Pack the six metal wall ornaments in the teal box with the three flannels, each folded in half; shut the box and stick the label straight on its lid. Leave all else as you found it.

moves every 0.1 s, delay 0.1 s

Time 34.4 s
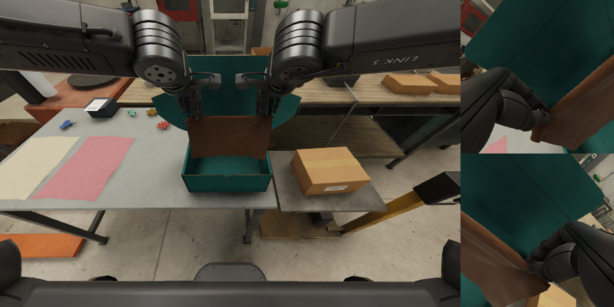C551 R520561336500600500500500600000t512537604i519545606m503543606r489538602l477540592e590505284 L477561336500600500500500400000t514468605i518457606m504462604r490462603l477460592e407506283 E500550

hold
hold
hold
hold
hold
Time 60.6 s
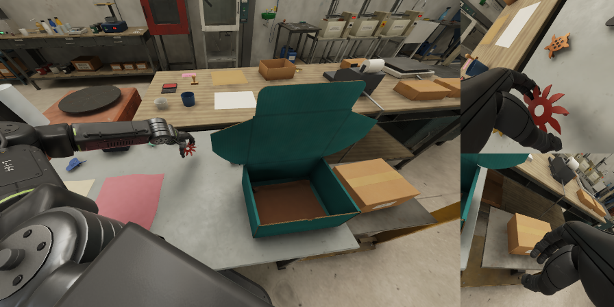C549 R620580265500600500541500591025t513521604i518558605m503557605r489558602l477560591e615560172 L451622367500600500468500405066t513500605i520419605m505424605r491464547l482465542e391553300 E525548

L491473467500498500500
L491473467500497500500
L491472467
L490473467499498500500t500483501i500513502
L490472467499498500500
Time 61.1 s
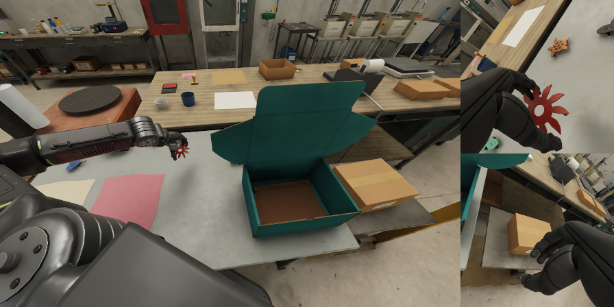C549 R620580265500600500541500591025t513521604i518558605m503557605r489558602l477560591e615560172 L447611353500600501471501404066t513500605i520419605m505424605r491464547l482465542e382555284 E525548

L490473467499498500500e490511466
L491475469500498500500e492511468
L492478473500498500500
L494483479
L495487485
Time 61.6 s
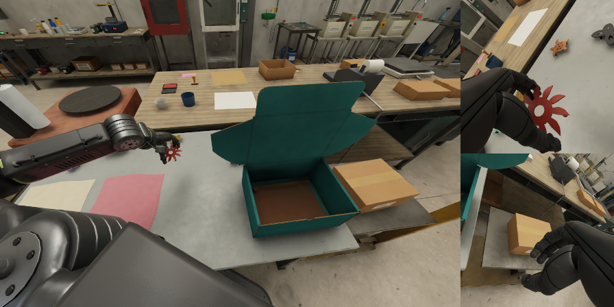C549 R620580265500600500541500591025t513521604i518558605m503557605r489558602l477560591e615560172 L444602342500600501474501403067t512501605i521419605m505424605r491464547l482465542e379559272 E525548

L497492491
hold
hold
hold
hold
B499497500
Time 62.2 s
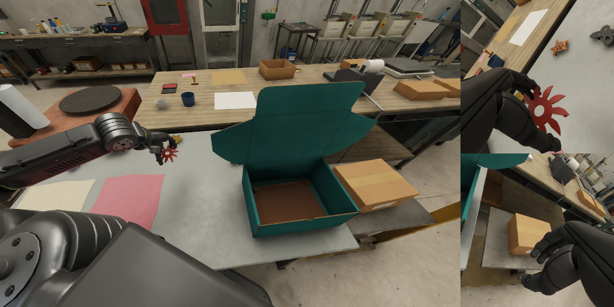C549 R620580265500600500541500591025t513521604i518558605m503557605r489558602l477560591e615560172 L444600340500600500474500403067t512501605i521419605m505424605r491464547l482465542e379559270 E525548

Lt503482501i498514501 B498487500
B495473501
B492459501
B490449502
B489442502
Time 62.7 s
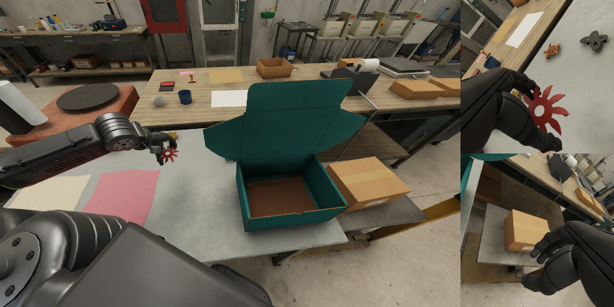C549 R621580265500600500542500591025t513521604i518558605m503557605r489558602l477560591e615560171 L444600340500600500474500403067t513501605i520419605m505424605r491464547l482465542e380559269 E525548

B489439502
B489439501
B490444501
Lt501482500i499513501 B491453501
B493465501
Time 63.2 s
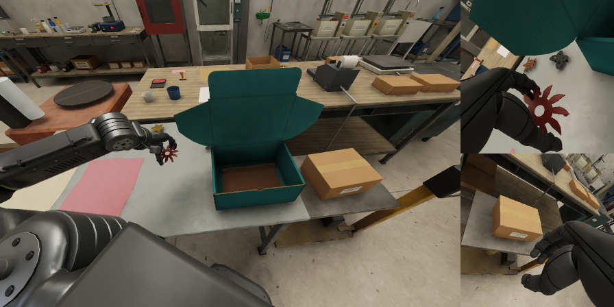C549 R619581265500600500541500591025t513521604i518558605m503557605r489558602l477560591e612560174 L443600340500600500474500403067t513501605i520419605m505424605r491464547l482465542e376559272 E525548

B496478501
hold
hold
hold
hold
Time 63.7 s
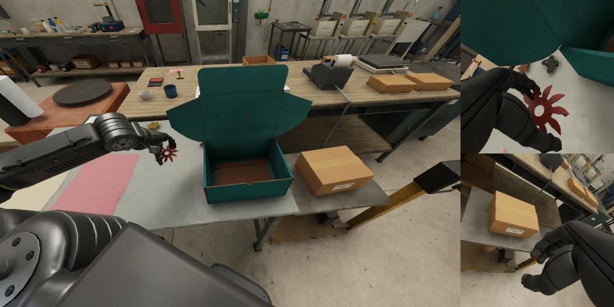C549 R619580265500600500541500591025t513521604i518558605m503557605r489558602l477560591e615559172 L443600340500600500474500403066t513501605i520419605m505424605r491464547l482465542e378559269 E525548

hold
L506498497500499500500t500482500i500513501
L509498498500498500500
L516498500500496500500
L524498501500493500500
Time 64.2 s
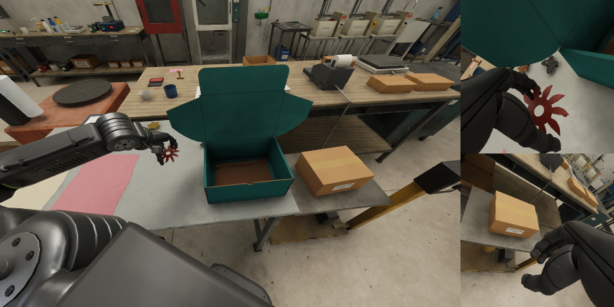C549 R620580265500600500541500591025t513521604i518558605m503557605r489558602l477560591e614560172 L445600340500600500476500403066t511501604i521419605m505424605r491464547l482465542e378559271 E525548

L534497500500491500500
L540496500500490500500
L544495499501489500500t503483501
L546496499500489500500
Re501500500 L541497499500490499500e532474556
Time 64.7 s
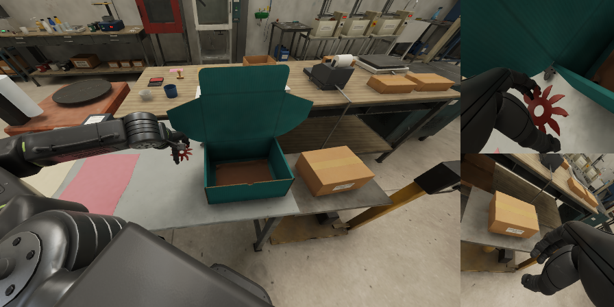C549 R620580265500600500541500591025t513521604i518558605m503557605r489558602l477560591e615560172 L458599340500600500487500401066t512501604i521419605m505424605r491464547l482465542e383554287 E525548

L533497499500491500500e532469546
L526496500501493500500e530466536
L524496499501492500500e533462533
L530497499501491500500e543456537
L537499499500489500500e558451541
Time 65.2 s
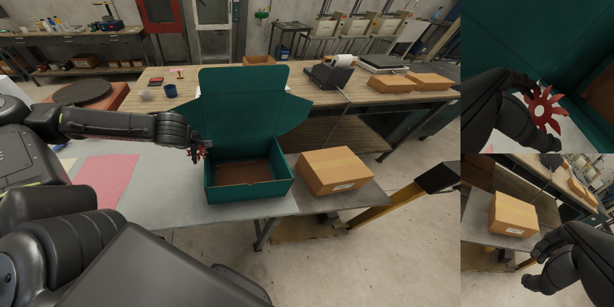C549 R620580265500600500541500591025t513521604i518558605m503557605r489558602l477560591e615560172 L473598340500600500500500400066t512501605i521420605m505424605r491464547l482465542e398540308 E525548

L543501499500487500500e569450541
L545503499500486500500e575454536
L544506499500486500500e577458528
L539509498500487500500e575465520
L531514498500489499500e565475514
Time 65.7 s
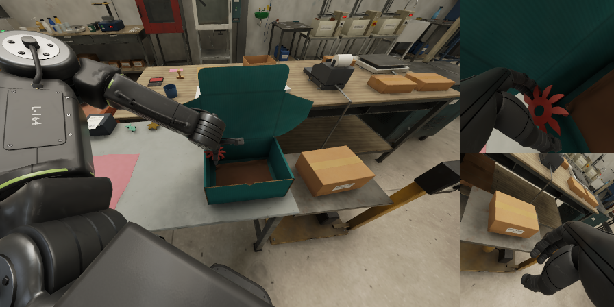C549 R620580265500600500542500591025t513521604i518558605m503557605r489558602l477560591e614560172 L487599340499600500516500401066t512501605i521420605m505424605r491464547l482465542e419524320 E525548

L523520498500492499500e554485510
L513527499e539500510
L506533500e530510510
L501536500e522518511
L499537499e518522511
